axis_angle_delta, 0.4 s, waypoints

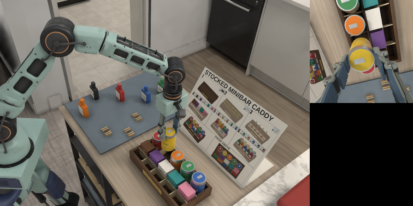R 582 111 1061, 0 0 -100, -79 -61 0, 49. Base. Camera 541 -671 1909, -1 74 -67, 100 4 2

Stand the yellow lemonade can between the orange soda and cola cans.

position: 0.0 0.1 -5.6; rotation: 0.60 -0.38 -0.70 0.8; gripper: 3.9
base: 0.0 0.0 0.0
